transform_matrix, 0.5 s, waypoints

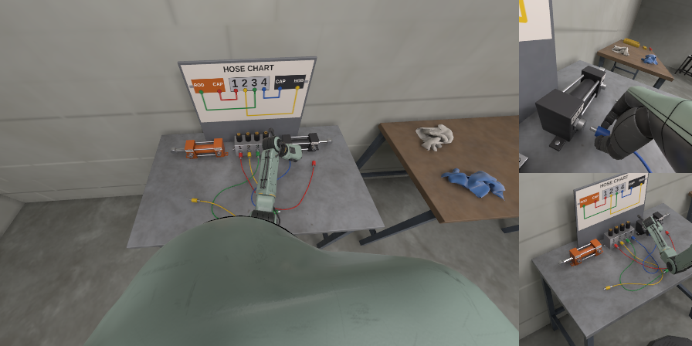R 611 -395 53, 32 -9 -94, -27 -96 0, 6, tips 21 39 149, 21 74 150, 9 54 76, -13 52 68. Base. Head -20 57. Camera 95 -24 831, 51 -19 -84, -35 -94 0
matrix: 0.907 -0.273 0.322 0.611 -0.257 -0.962 -0.092 -0.395 0.335 0.000 -0.942 0.053; gripper: 0.006; thumb: 0.021 0.039 0.149; index: 0.021 0.074 0.150; middle: 0.009 0.054 0.076; ring: -0.013 0.052 0.068
base: 0.000 0.000 0.000
head: -0.354 1.002

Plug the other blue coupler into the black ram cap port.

matrix: 0.904 -0.281 0.321 0.617 -0.265 -0.960 -0.095 -0.395 0.335 0.001 -0.942 0.055; gripper: 0.000; thumb: 0.022 0.047 0.146; index: 0.022 0.065 0.148; middle: 0.009 0.053 0.076; ring: -0.013 0.051 0.068
base: 0.000 0.000 0.001
